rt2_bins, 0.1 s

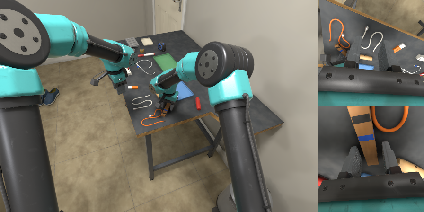R 679 -30 817, 1 0 -100, 36 93 0, 41. L 632 206 980, 0 0 -100, 83 56 0, 34. Camera 49 2 1500, 67 2 -74, 3 -100 0

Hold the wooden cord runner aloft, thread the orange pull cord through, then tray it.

0 128 128 128 128 128 128 145 128 128 128 128 128 128 163
